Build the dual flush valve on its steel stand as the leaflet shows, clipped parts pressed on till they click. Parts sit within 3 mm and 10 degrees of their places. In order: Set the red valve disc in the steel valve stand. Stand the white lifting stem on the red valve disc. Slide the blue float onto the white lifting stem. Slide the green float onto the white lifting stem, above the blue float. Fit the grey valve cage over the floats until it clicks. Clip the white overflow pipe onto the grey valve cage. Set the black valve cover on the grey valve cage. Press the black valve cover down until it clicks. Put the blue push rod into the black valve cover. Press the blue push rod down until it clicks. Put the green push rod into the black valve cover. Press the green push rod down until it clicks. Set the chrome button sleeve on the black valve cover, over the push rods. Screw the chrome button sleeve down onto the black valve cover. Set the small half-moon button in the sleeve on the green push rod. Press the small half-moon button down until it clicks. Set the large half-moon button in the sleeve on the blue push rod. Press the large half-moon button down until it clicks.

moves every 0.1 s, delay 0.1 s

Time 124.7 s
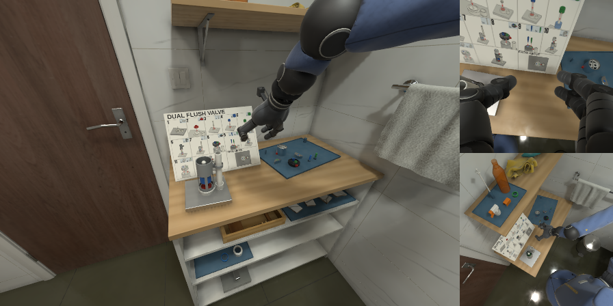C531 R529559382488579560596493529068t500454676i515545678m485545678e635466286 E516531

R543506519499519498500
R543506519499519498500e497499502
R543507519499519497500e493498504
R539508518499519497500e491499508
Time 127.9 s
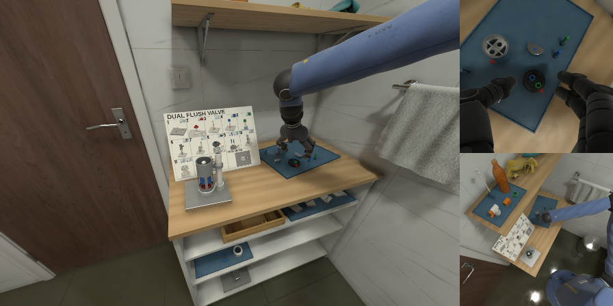C531 R579591408538586534580488441068t500454676i515545678m485545678e614470308 E516531

R503518503500499500500
R504522504
R503519503
R502515502
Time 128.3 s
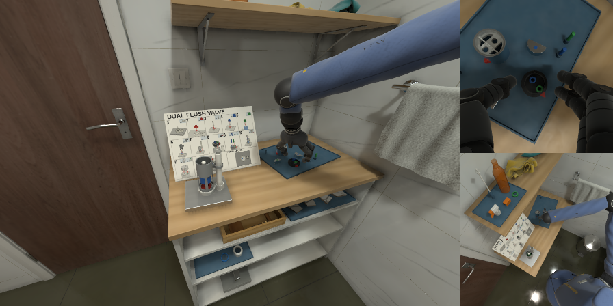C531 R581600409537587534580488442068t500454676i515545678m485545678e615476311 E516531

R501513501500500500500
R501511501e501508505
R501509501e501507504
R500505501e502505503
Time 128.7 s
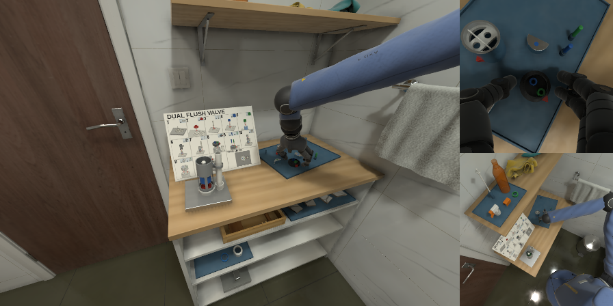C531 R582605410537587534580488442068t500454676i515545678m485545678e616478313 E516531

hold
R499499499
R499499499500500500500
Rm500488500
Rt500514500
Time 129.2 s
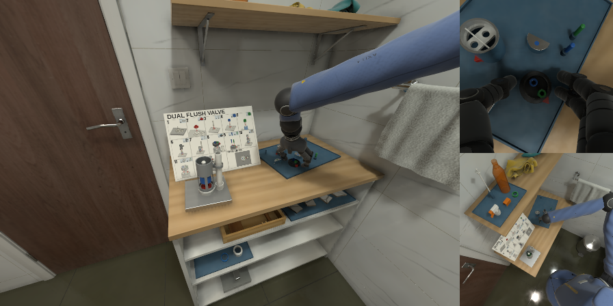C531 R582606410537587534580489442068t500454676i515545678m485545678e616479313 E516531

Rt500516500
Rm500495500
Rm500493500
Rt500507499m500487499
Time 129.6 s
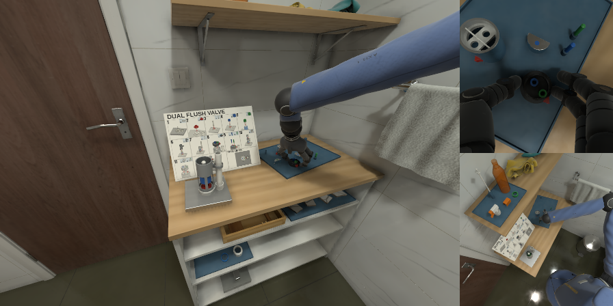C531 R582606410537587534580489442055t500464677i515545678m485538679e616478313 E516531

Rm500482497
Rm500480496
Rm500479495
Rm500479495
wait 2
R498488500
R495476499500499500500
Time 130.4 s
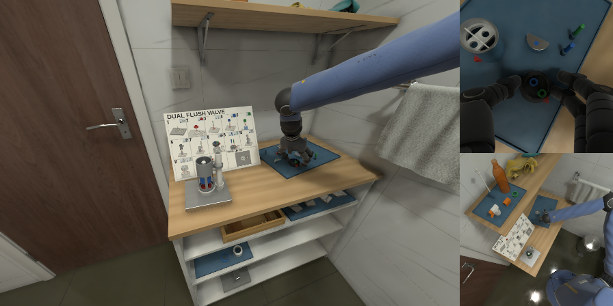C531 R582605410537587534580488442055t500462678i515545678m485535679e616478313 E516531

R483472495500493500500
R470474492501488500500
R461478490501485500500e496486490
R457480490501483500500e495487491
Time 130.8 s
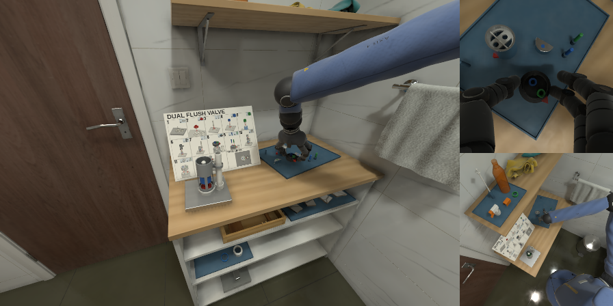C531 R573595408532586538587489452056t500461678i515545678m485534679e614471308 E516531

R455481490501482500500e497490492
R455481490500481501500e499491492
R455482490500481501500
R455481490501482501500
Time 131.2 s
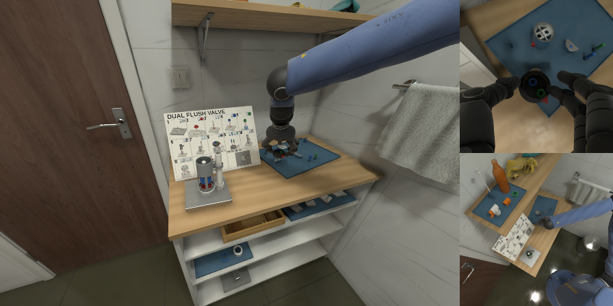C531 R554587405521586546597489477056t500461678i515545678m485534679e612466304 E516531

R454481490501482500500
R454481490501482500500
R454482488500482500500e497494495
R455482487500482501500e497494494
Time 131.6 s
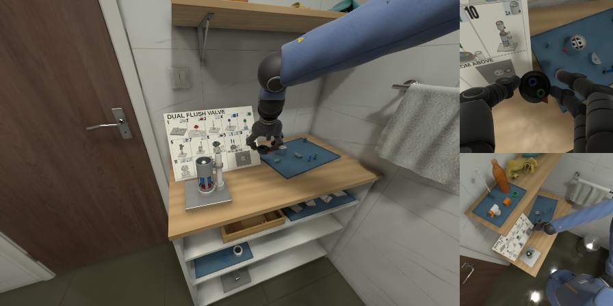C531 R534580401508585551599488503056t500461678i515545678m485534679e609462302 E516531

R456482485500482501500e498494495
R456482483501481500500
R456484480501481500500
R456485478500482500500
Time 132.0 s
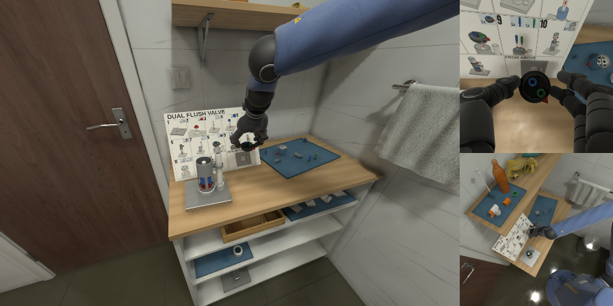C531 R515573394494585552595488530056t500461678i515545678m485534679e607459299 E516531

R456484478499482500500
R456484478500482500500e495496498
R456484477500482500500e494496498
R456485477500481500500e494498500
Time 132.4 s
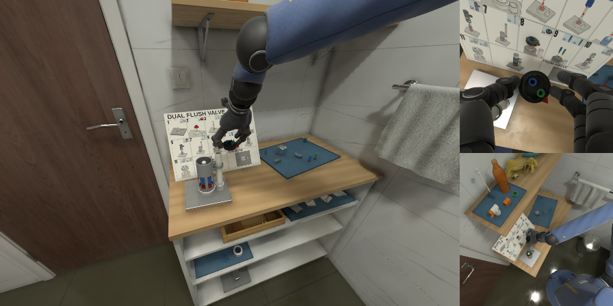C531 R496567385482585549583487554056t500461678i515545678m485534679e603456298 E516531

R457485478500481500500
R461486477500482500500
R474490474499482500500
R488494471498482500500
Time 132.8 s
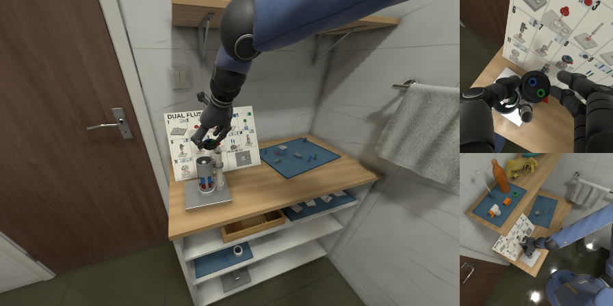C531 R478561375470585543565486574056t500461678i515545678m485534679e602454298 E516531

R498496473498484500500e522506495
R501498477498486500500e520506495
R500504484498491500500e514508500
R499510492498495500500e508509505
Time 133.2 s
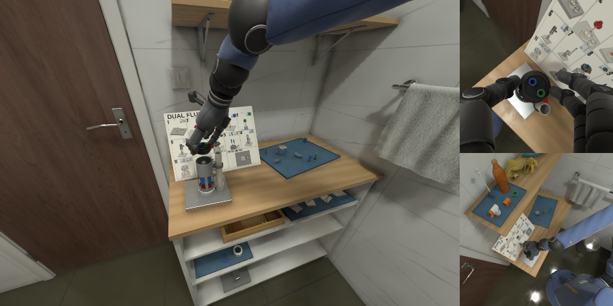C531 R477560364462586533547487587056t500461678i515545678m485534679e608456296 E516531

R499508497e505506505
hold
hold
hold
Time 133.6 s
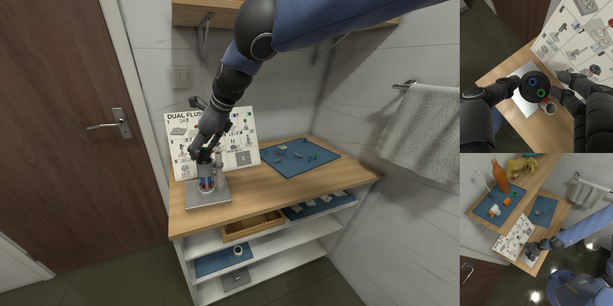C531 R477563363461587531545488589056t500461678i515545678m485534679e609457297 E516531

hold
R499501500
R499502500500500499500
R499503500
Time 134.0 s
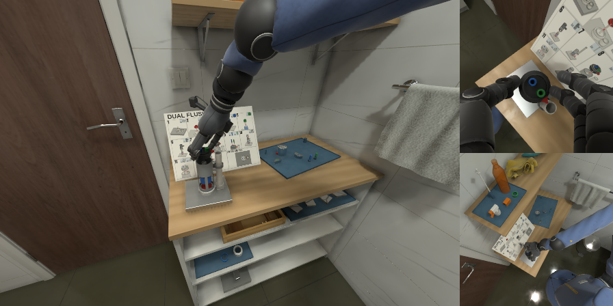C531 R477563363461587531545488589056t500461678i515545678m485534679e609457297 E516531

R499504499
R499505499
R499505499
R499505499
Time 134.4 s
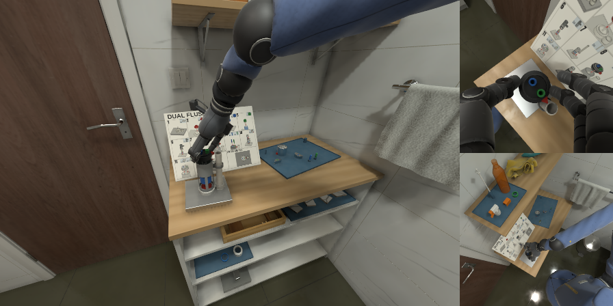C531 R477565363462587531545488589056t500461678i515545678m485534679e608458298 E516531

R499504499
R499503500
R498503500
R498503499
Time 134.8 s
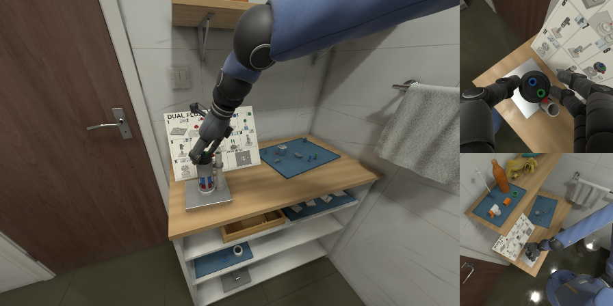C531 R477567363462587531545488589056t500461678i515545678m485534679e608459299 E516531

R499502499
R499502499
R499503499
R499503499
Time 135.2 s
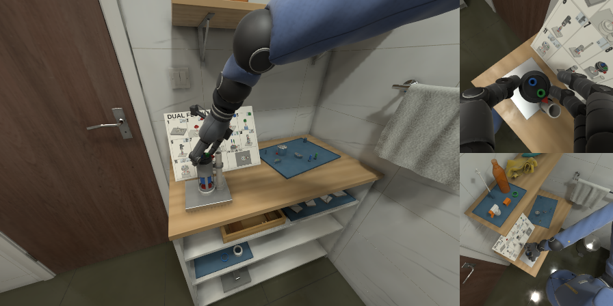C531 R477569363462587531545488589056t500461678i515545678m485534679e608460300 E516531

hold
hold
R499500499t500505499m500499499
R499499499t500499500m500499500
Rt500498500i500502500m500501500
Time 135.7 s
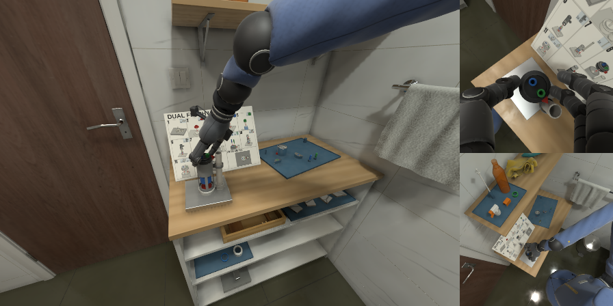C531 R477569363462587531545488589057t500461678i515545678m485536679e608460300 E516531

Rt500497500i500503500m500501500
Rt500496500i500505500m500503500
Rt500493499i500505500m500509499
Rt500496499i500502500
Ri500498500m500506499
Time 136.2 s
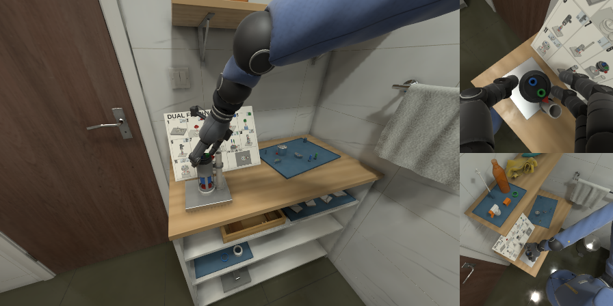C531 R477569363462587531545488589068t500455677i515549678m485541679e608460300 E516531

Ri500495500m500502500
Rt500501500i500494500
Rm500499500
hold
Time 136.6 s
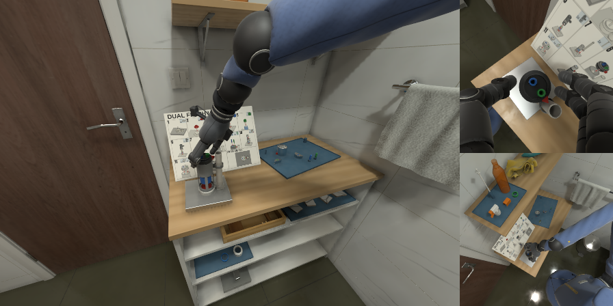C531 R477569363462587531545488589068t500454677i515545678m485544678e608460300 E516531

hold
hold
R499490499
R499481499
R497479497
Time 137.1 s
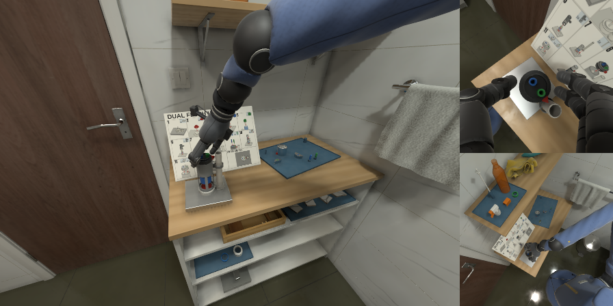C531 R477566363462587531545488589066t500455677i515544678m485544678e609458298 E516531

R495482494
R491489487
R487496481e492492495
R485500479
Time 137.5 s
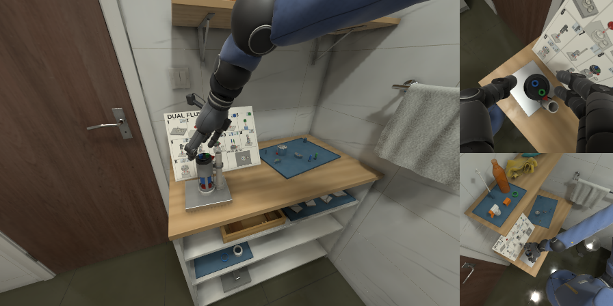C531 R475560359462587531545488589066t500455677i515544678m485544678e607455295 E516531

R487501481
R492505488
R496508495
R498509498
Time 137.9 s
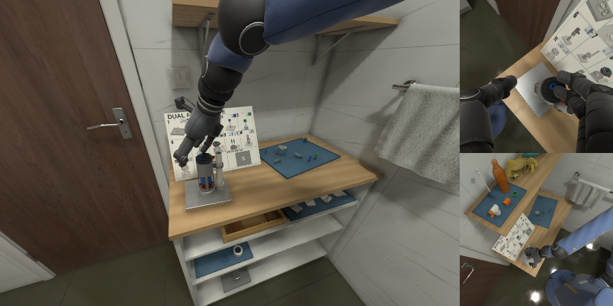C531 R471562353462587531545488588066t500455677i515544678m485544678e604454296 E516531

R499507499
R498508499
R498509499
R498511500
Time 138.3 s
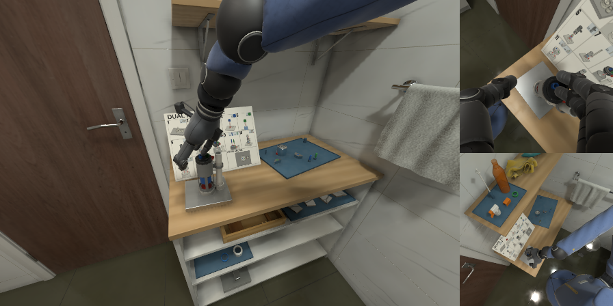C531 R471564353462587533545487588067t500455677i515544678m485546678e603454297 E516531

R499513500m500497501
Rm500496501
R499511500m500495502
hold
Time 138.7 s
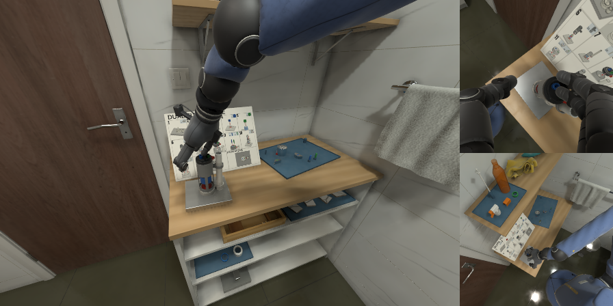C531 R471565353463586534545484588068t500455677i515544678m485546677e602454297 E516531

Rm500494502
R499509500
R499502500m500493502
R499494500
